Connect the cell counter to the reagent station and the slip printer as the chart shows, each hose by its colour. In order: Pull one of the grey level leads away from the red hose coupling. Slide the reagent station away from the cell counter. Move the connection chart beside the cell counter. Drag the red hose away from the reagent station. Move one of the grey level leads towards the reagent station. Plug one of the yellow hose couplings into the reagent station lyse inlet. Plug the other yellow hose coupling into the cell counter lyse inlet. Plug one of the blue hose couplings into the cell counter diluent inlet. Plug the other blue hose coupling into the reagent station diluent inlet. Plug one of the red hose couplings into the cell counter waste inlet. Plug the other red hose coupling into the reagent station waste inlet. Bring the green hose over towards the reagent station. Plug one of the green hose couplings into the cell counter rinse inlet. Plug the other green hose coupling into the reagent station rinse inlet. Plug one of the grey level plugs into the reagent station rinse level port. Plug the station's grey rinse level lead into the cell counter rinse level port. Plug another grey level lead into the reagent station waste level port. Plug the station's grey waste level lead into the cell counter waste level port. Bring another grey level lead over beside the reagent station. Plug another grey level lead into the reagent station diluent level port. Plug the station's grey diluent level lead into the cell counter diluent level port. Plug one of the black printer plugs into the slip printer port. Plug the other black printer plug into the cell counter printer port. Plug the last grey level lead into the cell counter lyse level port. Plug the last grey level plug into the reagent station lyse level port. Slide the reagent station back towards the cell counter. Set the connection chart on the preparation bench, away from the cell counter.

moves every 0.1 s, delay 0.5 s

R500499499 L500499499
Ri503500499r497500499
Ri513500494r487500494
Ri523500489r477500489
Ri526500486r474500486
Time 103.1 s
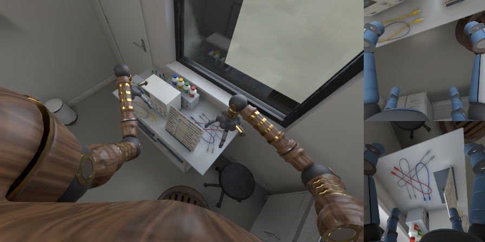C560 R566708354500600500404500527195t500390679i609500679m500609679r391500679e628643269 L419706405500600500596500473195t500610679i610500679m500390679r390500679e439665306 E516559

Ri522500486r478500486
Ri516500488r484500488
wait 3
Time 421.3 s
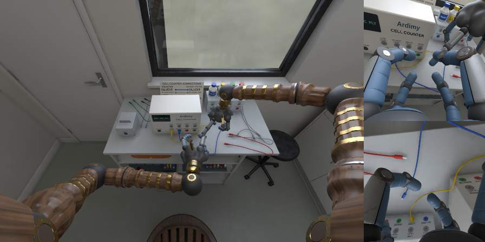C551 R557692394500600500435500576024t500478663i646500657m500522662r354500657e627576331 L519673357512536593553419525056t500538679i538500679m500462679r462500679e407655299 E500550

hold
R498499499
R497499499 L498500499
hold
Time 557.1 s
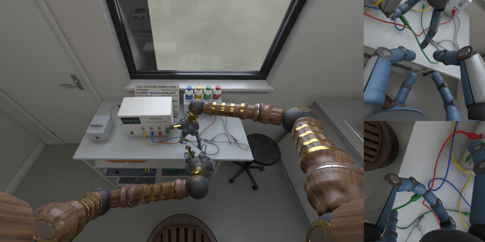C551 R504697378471595495540517590000t500491663i616500677m500509663r384500677e613606332 L525687341514564576529424558057t500538679i538500679m500462679r462500679e415669278 E500550

R518488507491509513500t500512490m500481484 L495495527507495489500e488498499
R518488507491509513500i499500500r501500501 L495501521509494486500e484498495
R517488507490509513500 L496503516509494485500e483498493
R517488507489508513500 L496504513509495485500e484498492
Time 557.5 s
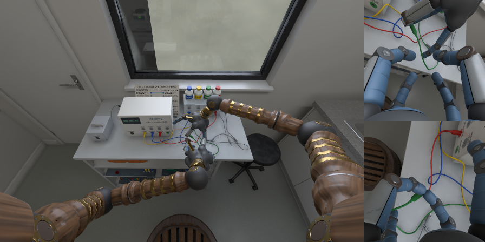C551 R511691381452588491547534582000t500491663i615500677m500509663r385500677e623611323 L524678349514564576529424559057t500538679i538500679m500462679r462500679e417669279 E500550

R518489508489508513500t500514488i502500500m500478481r500500499 L497505512509496485500e485498492
R519490508489507513500t500511491i499500501m500483486r502500500 L497507511509496484500e487499491
R519489508489507513500i499500500r501500500 L497508510508496484500e489500491
R519489509488506513500t500513489i499500500m500481483r499500500 L497510509508497484500e491500491
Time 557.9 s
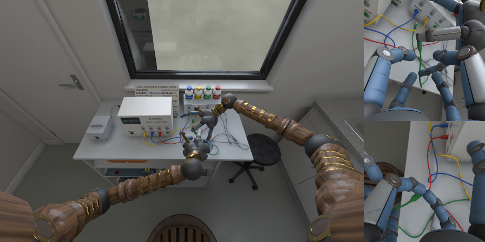C551 R519685385433573487549557566000t500491663i613500678m500509663r386500678e630620311 L522676361519552584508414551057t500538679i538500679m500462679r462500679e412668277 E500550

R519491510487505513500t500512490m500481484r500499500 L497511507508498484500e493501490
R517498511487505513500t500513489m500481483r499499500 L497512506508498484500
R512506510487505512500t500514487i502500500m500478480 L498513505508498484500
R499516504487504512500t500516486m500476478 L498515503508499484500
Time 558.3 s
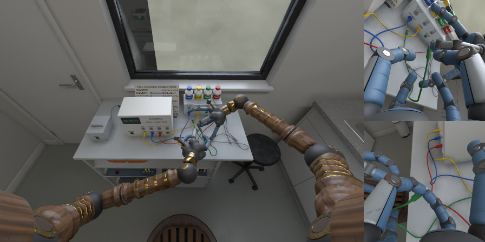C551 R528680389418555485542576549000t500491663i613500678m500509663r386501677e630627306 L522679367523535591484409539057t500538679i538500679m500462679r462500679e406668273 E500550

R487524499487503512500t500518484m500473475 L498516503508499484500
R479530496488502512500t500519483m500472473 L498518503507500483500
R476532495489502510500t500517485m500474476e462515513 L499519502507501484500e509504494
R478529494493501505500t500516486m500477478e470509511 L499520500505501489500e509504495
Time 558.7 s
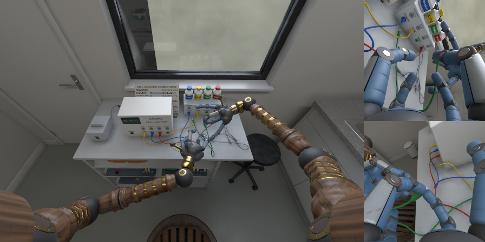C551 R535678394408535483529591529000t500491663i614500678m500509663r386500678e624631307 L521684371526518595461412527057t500538679i538500679m500462679r462500679e404669269 E500550

R483521495t500515487m500477480e479505508 L499519499503501494500
R491511497t500512489i499500500m500481484r501500500e488502505 L499512499501500498500
Rt500509492m500485488e495500503
hold
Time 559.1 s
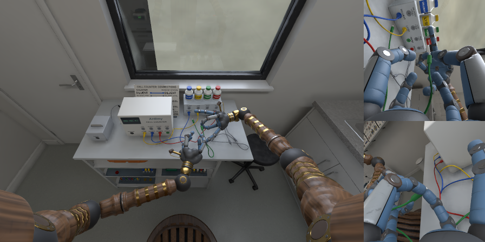C551 R528690393403514481513599511000t500491663i615500678m500509664r386500678e610639311 L521691372528500596441421518057t500538679i538500679m500462679r462500679e406670266 E500550

Rr499500500
hold
hold
R498498499 L498499499
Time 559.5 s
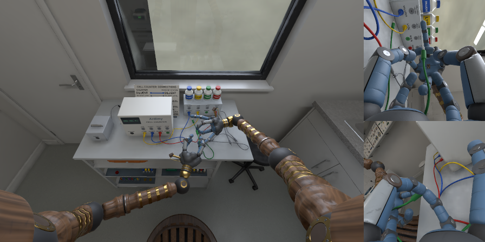C551 R524696392403513481512599509000t500491664i614500678m500509664r386500678e605641312 L521697372529496596437424516057t500538679i538500679m500462679r462500679e409671265 E500550

R497498499 L497499500
hold
L499499499
hold
hold
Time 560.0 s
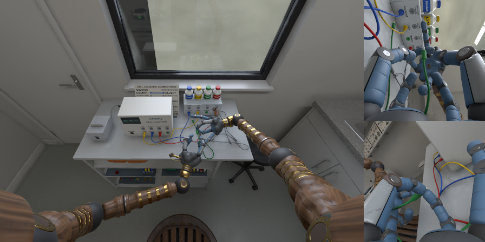C551 R524696393403513481512599509000t500491664i614500678m500509664r386501678e605641312 L521696372529497596437424516057t500538679i538500679m500462679r462500679e408671265 E500550

L502499510500502500500t500494500i495500500m500505500r505500500
L505499521501504500500t500489500i489500500m500511500r511500500
L507499525t500496498i494500498m500506498r505500498
L507499523500502500500t500487494i481500491m500519491r519500491
L505498513t500497500i497500500m500503500r503500500
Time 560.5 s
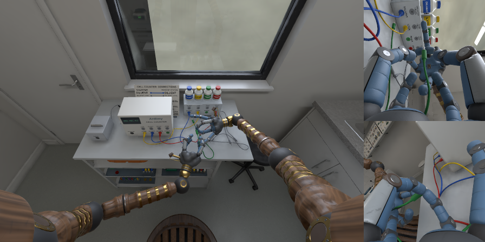C551 R523696393403513481512599509000t500491664i614500678m500509664r386501678e605641312 L521696373529497596437424516057t500538679i538500679m500462679r462500679e408671265 E500550

Lt500496499i495500499m500505499r505500499
Lt500490495i485500493m500515493r514500493
Lt500501502i503500503m500498503r498500503
Lt500499500i499500500m500502500r502500500
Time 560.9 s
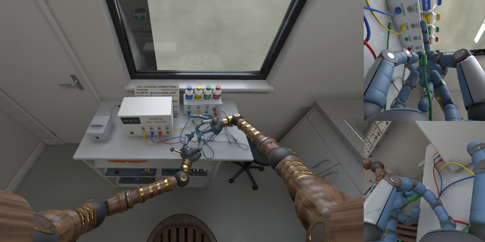C551 R523696393403513481512599509000t500491664i614500678m500509664r386501678e605641312 L524696383532496595438424518038t500529677i527500676m500472676r472500676e412671268 E500550

L499500499t500506505i508500506m500488506r488500506
L499500498501500501500t500499502i501500503r492500503
Lt500499502
Lt500496500i497500501
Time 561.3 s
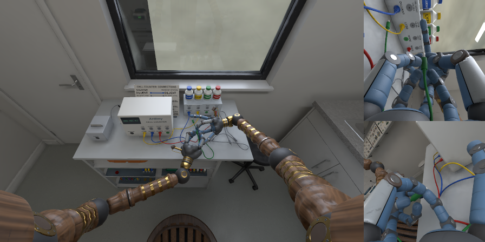C551 R523696393403513481512599509000t500491664i614500678m500509664r386501678e605641312 L524696384533496594438424518016t500520674i516500672m500483673r484500672e413671269 E500550

Lt500495500i495500500
Li495500500
Lt500496500i495500500
Lt500495500i494500500
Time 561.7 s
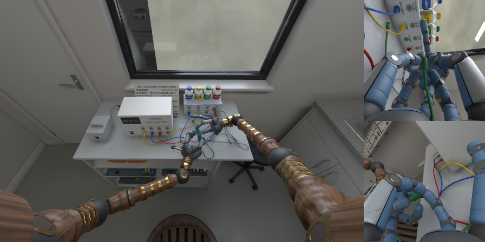C551 R523696393403513481512599509000t500491664i614500678m500509664r386501678e605641312 L524696383533496594439423518031t500523679i523500679m500473678r472500678e412671269 E500550

Li494500499
Li499500499
Lt500498498i495501496m500504498r505500498
Lt500497497i492501495m500506497r507500497
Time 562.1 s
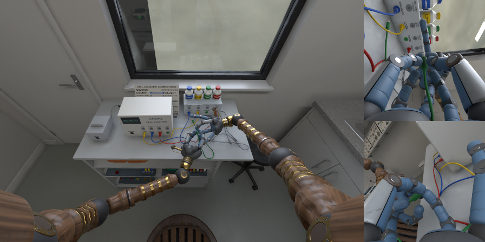C551 R523696393403513481512599509000t500491664i614500678m500509664r386501678e605641312 L524696383533496594439423518027t500518679i518500679m500472678r472500679e413671269 E500550

Li493501496
Lt500496498i493501497m500505498r505500498
Rt500510492i501500499m500484487r499499499 Lt500496498i493501497m500504499r504500498
Rt500512490m500481484 Lt500495498i492501497m500505499r505500499
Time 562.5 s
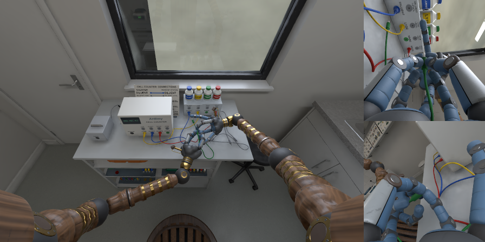C551 R523696393403513481512599509000t500491664i614500678m500509664r386501678e605641312 L524696383533496594439423518023t500515679i516499679m500472678r472500679e412671269 E500550

Rt500514488m500479481 Lt500494497i491501495m500505498r505500498
Rt500516486m500476478 Lt500494497i490501495m500505498r505500498
Rt500518484m500473474 Lt500497498i495501497m500501499r502500498
Rt500519482m500472472r499500500 Lt500501500i501500500m500498501r499500500
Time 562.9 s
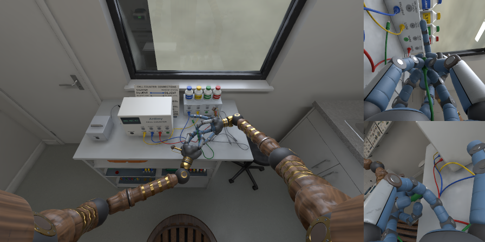C551 R523696393403513481512599509000t500491663i614500678m500509664r386501678e605641312 L524696384533496594439423518015t500514677i513500678m500479675r479500676e412671269 E500550

Lt500502500i502500500m500497501r498500500
Lt500502500i502500500m500496501r497500500
Lt500503500i502500500m500496501r497500500
Rt500517485m500474476 Lt500503500i502500499m500496500r496500500
Rt500514488i498500501m500479481r502500501 Lt500504500i503500499m500497500
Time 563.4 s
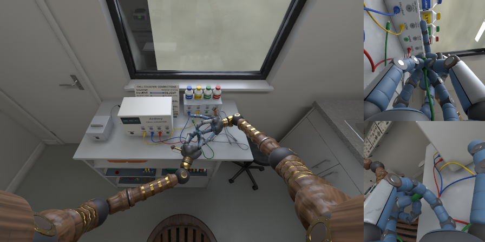C551 R523696393403513481512599509000t500491663i615500677m500509664r385500677e605641312 L524696383533496594439423518012t500513677i512499678m500482674r481500675e412671269 E500550

Rt500511491i496500502m500484487r504500502 Li503500499m500499500r499500500
Rt500509492i497500501m500486488r503500501 Li503500500m500501500r502500500
Ri500500501r501500500 Lt500504500i506500501m500501501r501500501
Ri502500499r499500499 Lt500505501i507500501m500500502r500500502
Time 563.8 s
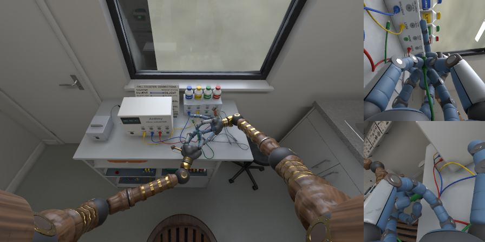C551 R523696393403513481512599509000t500491663i615500677m500509663r385500677e605641312 L524696383533496594439423518019t500517677i516499678m500478676r478500675e413671269 E500550

Lt500505501m500499503r498500503
Lt500503501m500498502
Li502501501r498500502
Rt500510492i501500500r498499499
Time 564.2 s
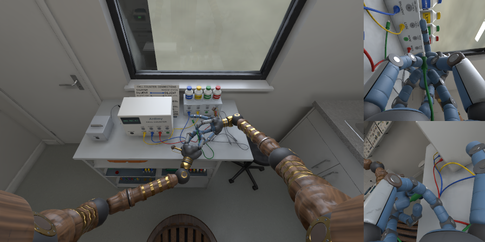C551 R523696393403513481512599509000t500491664i613500678m500509663r387500678e605641312 L524696383533496594439423518023t500520677i520499677m500477676r477500675e413671269 E500550

hold
L500499499499501499500
hold
L499499500
Le504501497
hold
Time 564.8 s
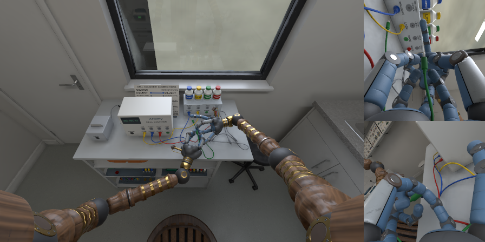C551 R523696393403513481512599509000t500491664i615500677m500509664r386500678e605641312 L524696383533496594439423518030t500525678i526500679m500475678r474500679e413671269 E500550

hold
Lt500496501i495500500m500504501r505500500
hold
Lt500495500i495500500m500504500r506500500
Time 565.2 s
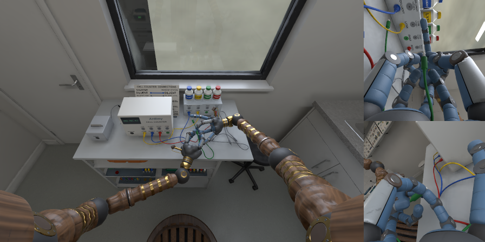C551 R523696393403513481512599509000t500491664i615500677m500509664r386500677e605641312 L524696384534496594438423519030t500525678i526500679m500475678r474500679e413671268 E500550

Lt500494500i494500500m500506500r506500500
Lt500494500i494500500m500506500r506500500
Lt500495500i494500500m500506500r506500500
Lt500499499i494500499m500506499r506500499
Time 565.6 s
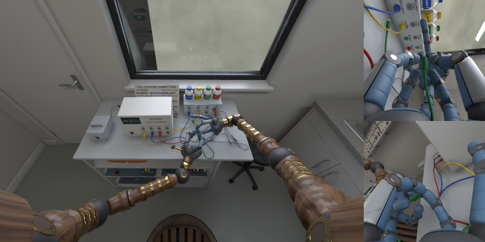C551 R523696393403513481512599509000t500491664i615500677m500509664r386500677e604641312 L524697384534496594438424519028t500524679i524500679m500476679r476500679e413671268 E500550

Li499500499m500506499r506500499
Lt500495498i495500497m500505497r505500497
Lt500491496i489500494m500509494r510500494
Lt500488495i484500492m500512492r513500492
